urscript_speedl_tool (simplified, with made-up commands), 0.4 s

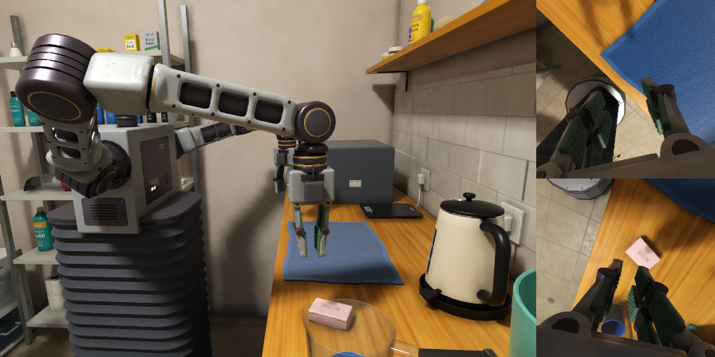R 75 255 591, 1 100 -2, 100 -1 4, 21. L 63 277 1131, 0 100 0, 85 0 -53, 53. Camera 434, -1 21 98, 100 3 0

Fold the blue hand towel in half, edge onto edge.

right: speedl(in_tool([0.190, -0.026, 0.105, 0.00, 0.01, 0.12]), a=5)
right: rq_move(192)
left: speedl(in_tool([0.091, -0.030, 0.068, 0.00, 0.00, -0.68]), a=5)
left: rq_move(164)
